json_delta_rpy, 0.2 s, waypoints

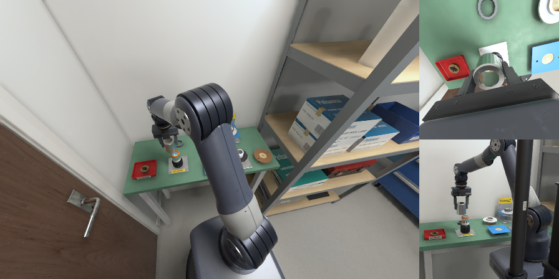R 534 196 159, 1 0 -100, -3 -100 0, 58. Base. Camera 18 132 692, 66 -19 -72, -28 -96 0

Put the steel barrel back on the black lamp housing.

{"arm": {"position": {"x": -22.5, "y": -11.2, "z": 1.3}, "rotation": {"roll": 0.0, "pitch": 0.0, "yaw": 8.5}, "grip": 0.43}, "base": {"forward": 0.0, "left": -0.1, "turn_left": 0.0}}
